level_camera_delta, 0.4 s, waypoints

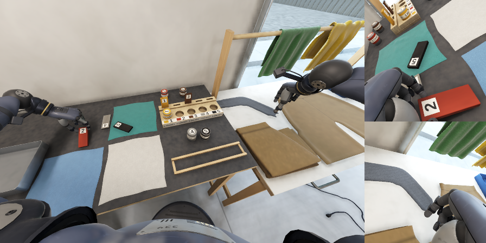R 412 359 399, -1 100 0, 43 0 90, 38, tips 15 10 124, 15 83 126, 6 44 74, -10 40 66, -22 39 60. L -500 487 358, 2 100 -9, -95 -1 -32, 20, tips 15 -26 124, 15 -77 125, 6 -45 64, -10 -41 58, -22 -41 52. Base. Head 5 50. Camera 1392, 0 77 64, 100 0 0

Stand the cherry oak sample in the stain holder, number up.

R500500500500500500499t500500500m500500500r500500500l500500500 L505460486501500500485t500493499i501506499m500500500r500500500l500500500 B500500500 E501500
